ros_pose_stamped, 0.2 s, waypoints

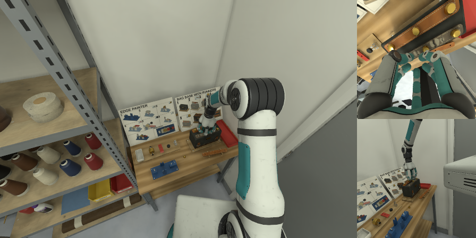R 609 85 198, -1 0 -100, -83 -55 0, 28, tips 0 -22 147, 21 -7 147, 13 18 147, -12 18 146, -21 -6 147. Base. Camera 21 197 953, 66 8 -75, 12 -99 0
pose: {position: {x: 0.6086, y: 0.0855, z: 0.1980}, orientation: {x: 0.881, y: -0.474, z: -0.003, w: 0.000}}
gripper: {position: 0.0277}
thumb: {thumb_x: 0.0000, thumb_y: -0.0221, thumb_z: 0.1470}
index: {index_x: 0.0207, index_y: -0.0068, index_z: 0.1467}
middle: {middle_x: 0.0129, middle_y: 0.0177, middle_z: 0.1468}
ring: {ring_x: -0.0124, ring_y: 0.0176, ring_z: 0.1463}
little: {little_x: -0.0207, little_y: -0.0063, little_z: 0.1466}
base: {forward: 0.0000, left: 0.0000, turn_left: 0.000}

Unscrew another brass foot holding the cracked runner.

pose: {position: {x: 0.6254, y: 0.0651, z: 0.1909}, orientation: {x: 0.824, y: -0.567, z: 0.000, w: -0.002}}
gripper: {position: 0.0275}
index: {index_x: 0.0210, index_y: -0.0063, index_z: 0.1467}
middle: {middle_x: 0.0129, middle_y: 0.0176, middle_z: 0.1469}
ring: {ring_x: -0.0124, ring_y: 0.0178, ring_z: 0.1463}
little: {little_x: -0.0202, little_y: -0.0061, little_z: 0.1466}
